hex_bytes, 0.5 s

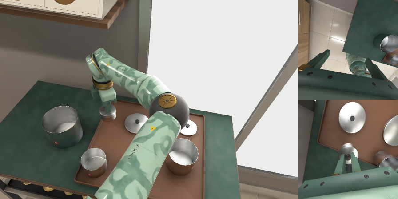R -124 592 518, 0 100 2, 44 1 -90, 16. L -568 406 447, 0 100 0, 99 0 -11, 110. Base. Camera 712, 4 72 69, 100 -6 0

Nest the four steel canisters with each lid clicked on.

4D6CA7735800800800FF2800800800800800800000800800800
